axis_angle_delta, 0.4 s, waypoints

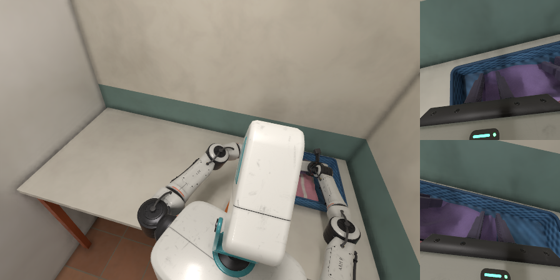R 825 -71 37, 72 35 -60, 44 -90 0, 32. L 773 101 37, 64 14 -75, 21 -98 0, 33. Base. Camera -123 -17 887, 63 36 -69, 55 -83 7

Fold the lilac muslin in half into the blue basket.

right position: 0.2 -0.5 0.1; rotation: 0.05 0.02 -1.00 0.5; gripper: 3.2
left position: -0.1 0.6 0.1; rotation: 0.04 0.19 0.98 0.4; gripper: 3.4
